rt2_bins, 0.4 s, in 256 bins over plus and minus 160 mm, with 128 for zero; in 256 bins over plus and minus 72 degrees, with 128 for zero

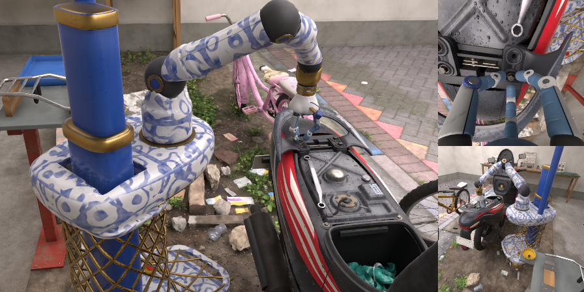R 437 -220 58, 0 0 -100, -46 89 0, 20, tips 0 -18 146, 16 9 147, -16 9 147. Base. Camera -697 -799 705, 68 55 -49, 64 -77 3

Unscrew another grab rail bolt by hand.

0 128 128 131 128 128 37 218 128 128 128 128 128 128 128 128 128 128 128 128
